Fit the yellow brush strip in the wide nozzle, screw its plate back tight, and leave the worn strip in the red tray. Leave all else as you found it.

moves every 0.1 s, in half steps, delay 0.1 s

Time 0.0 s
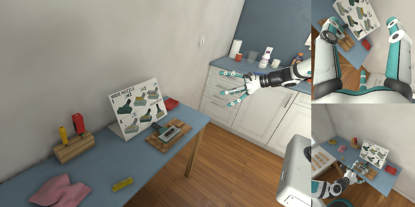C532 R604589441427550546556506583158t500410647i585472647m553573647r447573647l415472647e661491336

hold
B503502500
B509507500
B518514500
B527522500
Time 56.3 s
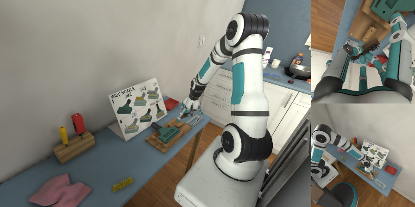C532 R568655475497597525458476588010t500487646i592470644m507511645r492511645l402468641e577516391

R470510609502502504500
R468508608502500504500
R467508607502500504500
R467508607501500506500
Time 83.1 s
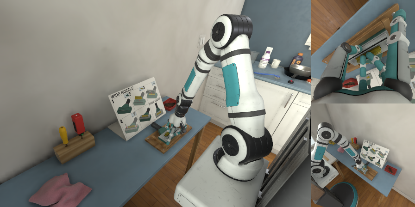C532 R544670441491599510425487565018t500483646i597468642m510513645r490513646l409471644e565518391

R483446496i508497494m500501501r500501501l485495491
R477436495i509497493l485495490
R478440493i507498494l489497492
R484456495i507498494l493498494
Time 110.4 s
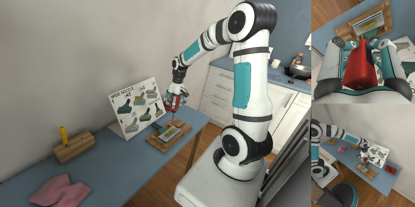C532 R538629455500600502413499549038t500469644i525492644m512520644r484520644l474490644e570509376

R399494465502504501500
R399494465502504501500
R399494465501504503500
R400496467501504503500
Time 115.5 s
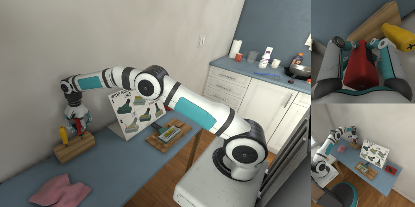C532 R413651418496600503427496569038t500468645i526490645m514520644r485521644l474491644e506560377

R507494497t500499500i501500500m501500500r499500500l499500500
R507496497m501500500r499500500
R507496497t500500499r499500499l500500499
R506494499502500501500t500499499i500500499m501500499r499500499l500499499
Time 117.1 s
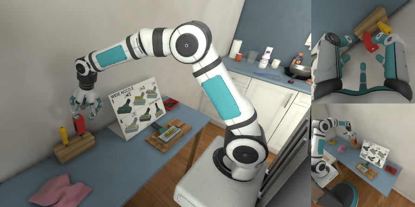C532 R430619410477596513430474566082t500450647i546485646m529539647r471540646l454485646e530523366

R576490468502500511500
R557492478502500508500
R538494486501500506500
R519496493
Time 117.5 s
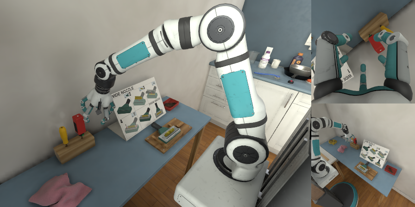C532 R444618404469594514432468566092t500446646i551483646m532543646r469543646l449483646e546512360

hold
hold
hold
R504498500
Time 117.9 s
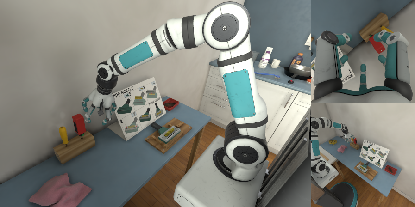C532 R445617404469594514432467566092t500446646i551483646m532543646r469544646l449483646e548510359

hold
R504498500499500502500
hold
hold
R502498501
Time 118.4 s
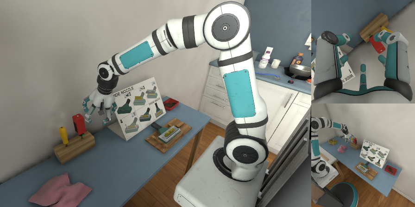C532 R445617404468594514432467566092t500446646i551483646m532543646r469544646l449483646e548510359

hold
hold
hold
hold
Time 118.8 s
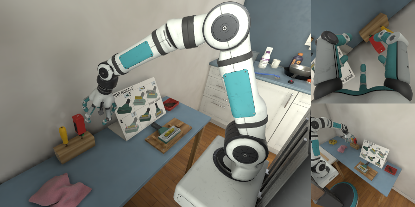C532 R445618404468594514433467566092t500446646i551483646m532543646r469544646l449483646e548510359

hold
hold
hold
hold
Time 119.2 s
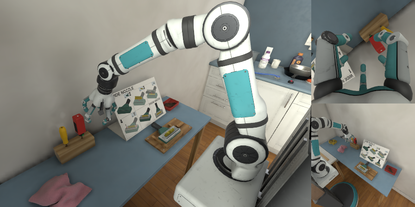C532 R445618404468594514433467566092t500446646i551483646m532543646r469544646l449483646e548510359

done
